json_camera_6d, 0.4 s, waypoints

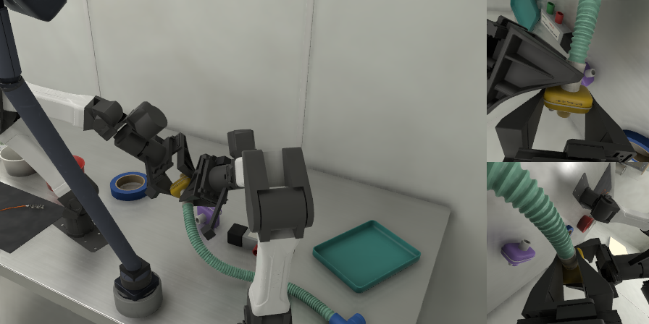R -129 91 1165, -72 14 68, -67 -39 -64, 27. L -134 61 1191, 67 46 58, -74 50 46, 68. Camera 1672, 1 -86 -52
{"right": {"position": [-0.129, 0.091, 1.165], "rotation": [-0.175, 0.912, -0.370, -0.668, -0.386, -0.636], "gripper": 0.027}, "left": {"position": [-0.134, 0.061, 1.191], "rotation": [0.081, 0.735, -0.673, -0.735, 0.500, 0.457], "gripper": 0.068}}

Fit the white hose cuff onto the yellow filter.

{"right": {"position": [-0.129, 0.092, 1.165], "rotation": [-0.174, 0.909, -0.379, -0.667, -0.392, -0.634], "gripper": 0.017}, "left": {"position": [-0.134, 0.062, 1.192], "rotation": [0.082, 0.741, -0.667, -0.740, 0.493, 0.457], "gripper": 0.058}}
